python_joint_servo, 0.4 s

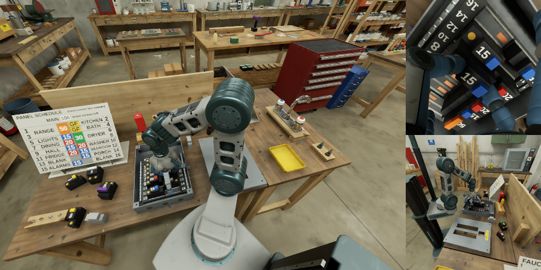R joints 61 -90 -2 135 3 45 -36, 385 -27 120, 5 -2 -100, 47 88 1, 34, tips 0 -26 156, 98 0 156, 0 27 157, -98 0 156. Torso joints 575. Base. Head -43 46. Camera -1 108 749, 51 -48 -72, -68 -73 0
arm.servo_j([1.069, -1.568, -0.028, 2.350, 0.051, 0.785, -0.624])
arm.gripper.move(0.034)
arm.move_thumb(0.000, -0.026, 0.156)
arm.move_index(0.098, 0.000, 0.156)
arm.move_middle(0.000, 0.027, 0.157)
arm.move_ring(-0.098, 0.000, 0.156)
torso.move(0.575)
base.move(0.000, 0.000, 0.000)
head.move(-0.751, 0.799)

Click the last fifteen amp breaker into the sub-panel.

arm.servo_j([1.068, -1.504, 0.088, 2.360, -0.014, 0.685, -0.640])
arm.gripper.move(0.019)
arm.move_thumb(0.000, -0.008, 0.148)
arm.move_middle(0.000, -0.002, 0.141)
head.move(-0.749, 0.799)
